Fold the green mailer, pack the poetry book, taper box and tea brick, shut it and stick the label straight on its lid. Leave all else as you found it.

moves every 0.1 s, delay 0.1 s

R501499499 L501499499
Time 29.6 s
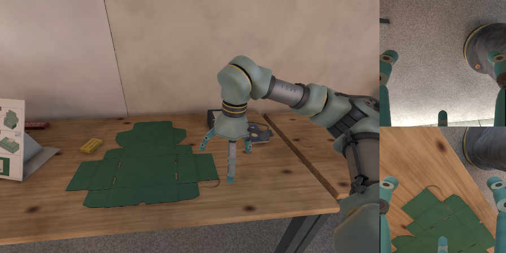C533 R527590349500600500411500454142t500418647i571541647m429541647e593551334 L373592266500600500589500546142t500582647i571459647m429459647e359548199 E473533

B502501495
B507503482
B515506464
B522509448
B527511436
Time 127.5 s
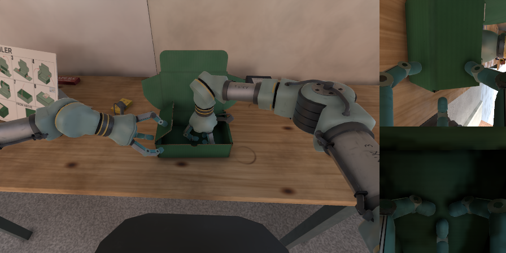C545 R511630362500600501451501413022t500480627i516508627m484509627e568558322 L474607346573562529545424547076t500547647i540477647m461477647e374565290 E502545

L510508506504502515500t500499500
L508510505505500516500
L506511504506499517500
L505511504506498517500
L504507504504499512500
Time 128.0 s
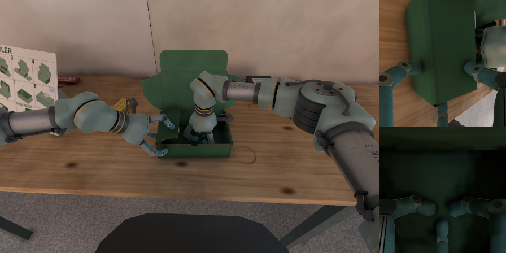C545 R511630362500600501451501413022t500480627i516508627m484509627e568558322 L477611349559573533561432541076t500546646i540477647m461477647e380560298 E502545

hold
hold
hold
L501504501i496502497m500501500
L501508501i496502496m500500501
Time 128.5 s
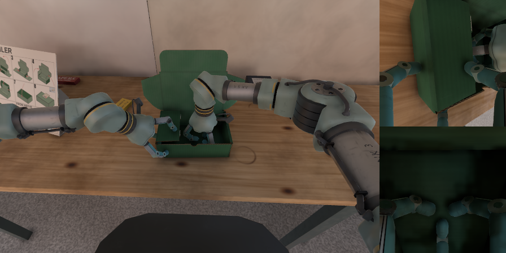C545 R511630362500600501451501413022t500480627i516508627m484509627e568558322 L478613350551578536568437539076t500546646i539477647m460477647e384559302 E502545

L501512500500499501500i495503494m501500500
L501512499i499501500
L501512498500498502500t500493499i495503501m509505498
L501511498500498502500
L501510498500498503500t500493499i494503499
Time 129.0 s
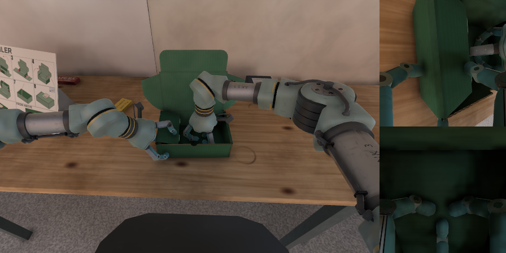C545 R511630362500600501451501413022t500480627i516508627m484509627e568558322 L478617350550578537568438540069t500545646i534480644m461479646e384561302 E502545

L502510498500498503500
L502510498500498504500m505501500
L502510498500497504500i496502499
L501508497501497505500t500498500
L500507497501496505500
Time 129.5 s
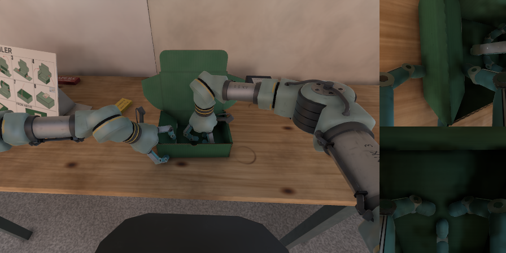C545 R511630362500600501451501413022t500480627i516508627m484509627e568558322 L477621349544581539569442542062t500541646i532482643m464481646e386563303 E502545

L500506496501496505500t500496499i496502497m504501500
L499505496501495505500t500495499i496503497m504502500
L498504496501495506500t500495499m504501500
L498505496501495507500t500495499
L498505496501495507500i499501499m503497500
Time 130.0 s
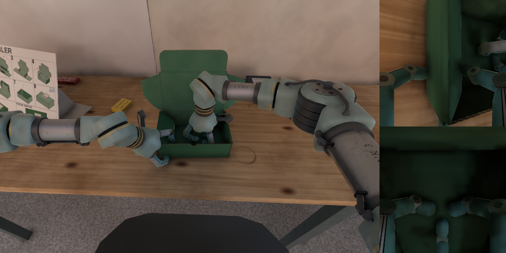C545 R510630362500600501451501413022t500480627i516508627m484509627e567558322 L477623348535583543570446546055t500539645i528484640m468485645e388563305 E502545

L497505496501495507500t500495498i498501498e511494509
L496505496500495507500
L495505496500495506500m501493501
L495505496500495506500t500497498i499500499m500493500
L495505496501496505500
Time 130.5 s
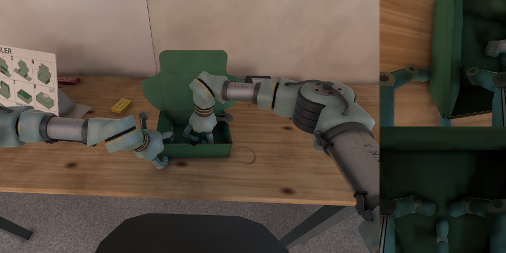C545 R510630362500600501451501413022t500480627i516508627m484509627e567558322 L475624346525585546572452550048t500537644i526486638m472489643e393561309 E502545

L496504496m500495500
L496504497500499502500t500496498i498501498m501495500
Lt500495498i497502498m501496500
Lt500494497i496502497m502496500
Lt500491494i494504492m505498494
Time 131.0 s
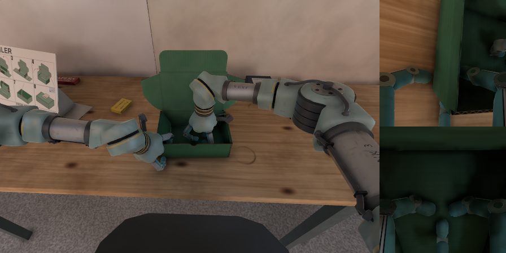C545 R510630362500600501451501413022t500480627i516508627m484509627e567558322 L474625345521586547572454552043t500535642i523487636m475491640e394560310 E502545

Lt500490491i494503492m506499493
Lt500489490i490505493m508503488
Lt500488489m506503491
R500499500500500500500 L500499500500500500500t500489491i494504498
Li493504497m503501498
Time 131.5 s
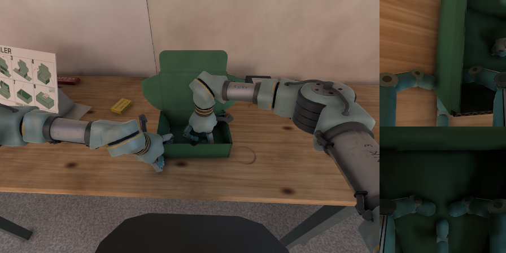C545 R510630362500600501451501413022t500480627i516508627m484509627e567558322 L474626345520586547572454552029t500529634i516491628m483490629e394560310 E502545

Lt500490495i492505496m503502499
Rt500497503i504503503
R501502498 Li491506494m504503498
Lt500490495i490507494m505503498
R502507497 L500500499i489507493m506503498
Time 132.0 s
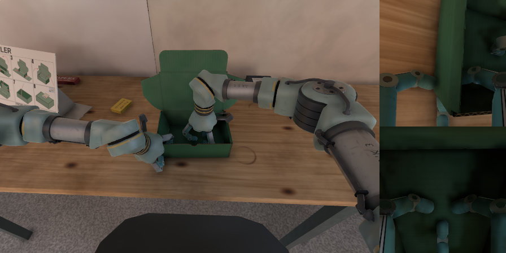C545 R510629362500600501451501413029t500477631i519511630m480511630e567557322 L474626345520586547572454552028t500527633i516490628m483490629e395560310 E502545

R504515494499499500500 L499500499
R505518493498499499500 Lt500489494i488508491m508503497
L499500499500499500500
Lt500488493i487508489m509503496
Li486508488m510503495
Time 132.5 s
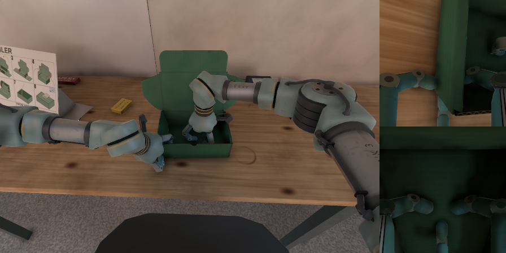C545 R510630362500600502452501412030t500476629i519511629m479511629e568557322 L474626345521586547572454552025t500526633i515492628m483491629e394560310 E502545

Rt500499503i502501503m500502503 Lt500488493
Rm501501503 Li486507488
R504510495498500500500t500505502i497498502m506498501 Lm509503496
R502493497499500500500t500510499i490495498m513494497 L501500501500500503500m508503497
R499474499500500500500t500514495i485491492m518491491 L501500501500500506500
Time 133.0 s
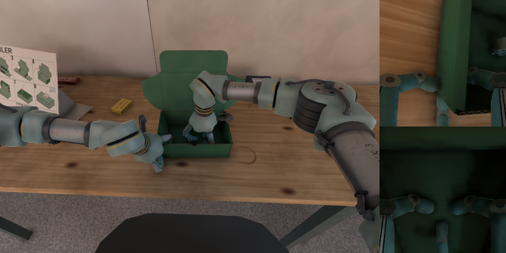C545 R511630362500600501452501412025t500479629i517510629m482509629e568557322 L474626345520586547572454552023t500525633i513492626m484491628e394560310 E502545

R493454500t500511495i486492491m515492491 L501500500501500508500
R486441500501500502500t500509496i489494493m511494493 L501500499501499509500t500490494m507502498
R479441499501500504500t500493507i506505508m493505509 L500501497500499509500
R481456500501501505500t500497507i503503508m497503509 L500501498500499508500t500491495m507501499
Rt500499505i502502506m498502507 Li489508489
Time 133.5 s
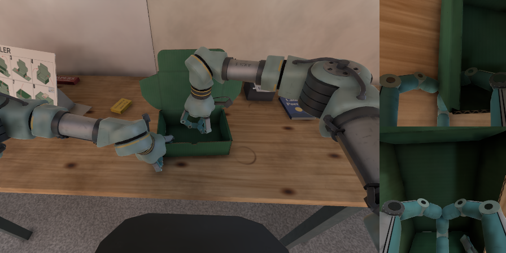C545 R505611362497600502452501413005t500487629i509505628m492504628e566546322 L474626345511587547577462552020t500523632i511492626m485493628e399557313 E502545

R497493500t500504502i498499503m502499503 L501501499500500502500
Rt500505500i496498500m504498500 Lm506500499
Rt500505500i496498500m505497500 Lt500492496i489508489
Rt500505500i495497500m504497500 Lm506499499
Rt500505500 L501499499i489509488
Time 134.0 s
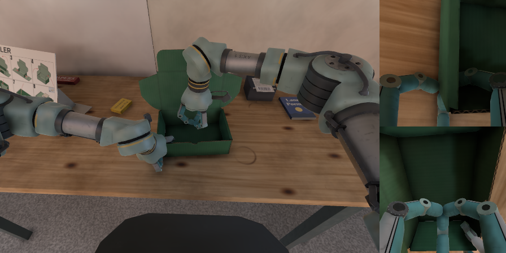C545 R503608362495600502451500413000t500492633i507504633m494504634e565544321 L474626345508588547578464552019t500523632i511492626m486493628e401556314 E502545

Rt500506495i491495493m509495492
Rt500513490i483490485m517490484
Rt500516487i479488479m522487478
Lt500493496i489509487
R500495499t500511492i485492487m516491486
R497490499500500501500t500506495i490494492m511494491 L500500499501500502500
R486485502501501507500t500502498i496497496m505498496
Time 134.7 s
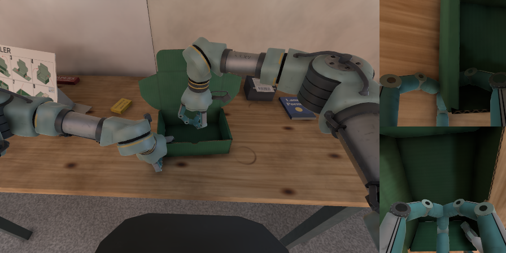C545 R503608362495600502451500413000t500494632i505503633m495503633e565544321 L474626344508588547577465552018t500523632i510492625m486492628e401556314 E502545

R468482507502504517500t500500499i498498498m503499498
R453483510503505524500 L500500499500500501500
R446487511503506527500i498498498
R447493509503505522500
R452501505502503515500 Lm505500499
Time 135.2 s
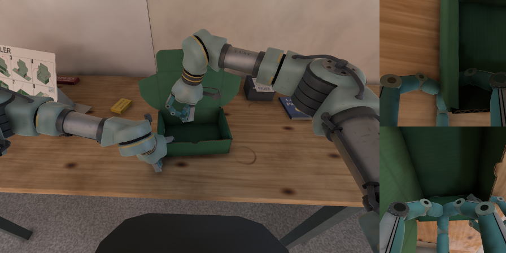C545 R489601365473596505448490415000t500492632i507503633m494504633e563548322 L473626344507588548578466552018t500523632i510493624m486492628e402555314 E502545

R464504502
R480504499
hold
L501499499
hold
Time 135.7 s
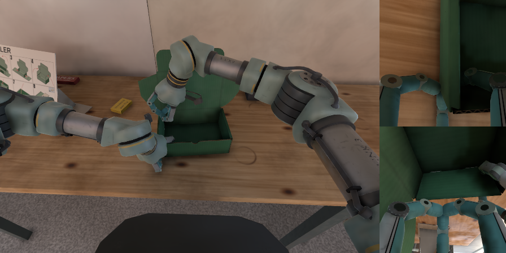C545 R474602367461592508447484416000t500492632i507503633m494504633e556553322 L473626344507588547578466552017t500523632i509493624m486492628e402555314 E502545

hold
hold
hold
R502499498m503498497
hold
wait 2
